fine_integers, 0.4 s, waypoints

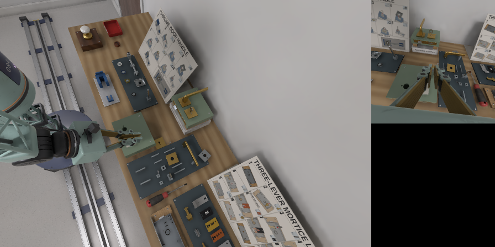R 489 -496 158, 76 -3 -65, -3 -100 1, 6. Base. Camera 471 -761 891, 30 29 -91, 87 -46 14
48874,-49553,15839,28315,-325,13094,644,0,0,0

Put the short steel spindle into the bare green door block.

45621,-40750,14536,28470,-193,13300,0,0,-20,1
